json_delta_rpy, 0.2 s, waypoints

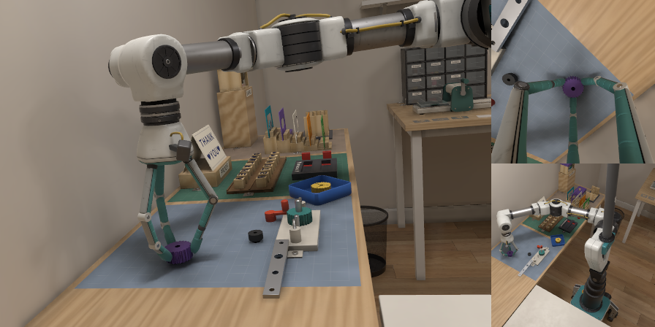R 624 202 27, 3 2 -100, 98 21 3, 37, tips 0 -25 199, 21 12 199, -22 13 199. Camera 339 811 311, 24 -94 -23, -97 -22 -12

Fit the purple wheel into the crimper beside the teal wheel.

{"arm": {"position": {"x": -7.2, "y": -3.6, "z": 35.0}, "rotation": {"roll": -0.1, "pitch": 0.0, "yaw": 0.0}, "grip": 0.13, "thumb": {"thumb_x": 0.0, "thumb_y": 9.7, "thumb_z": -2.3}, "index": {"index_x": -13.4, "index_y": -7.6, "index_z": -3.7}, "middle": {"middle_x": 13.3, "middle_y": -7.9, "middle_z": -3.7}}}
